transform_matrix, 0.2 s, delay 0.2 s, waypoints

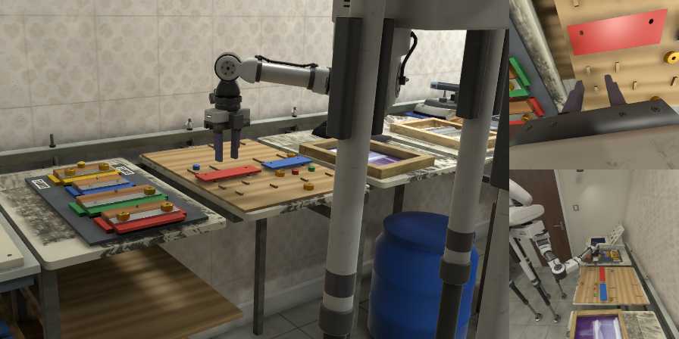R 697 2 93, 1 0 -100, 9 -100 0, 39. Base. Camera -467 753 478, 78 -56 -29, -58 -82 3
matrix: 0.996 0.093 0.006 0.697 0.093 -0.996 0.004 0.002 0.006 -0.004 -1.000 0.093; gripper: 0.039
base: 0.000 0.000 0.000

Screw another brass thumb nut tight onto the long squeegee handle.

matrix: 0.918 0.396 0.002 0.700 0.396 -0.918 0.000 -0.095 0.002 0.001 -1.000 0.093
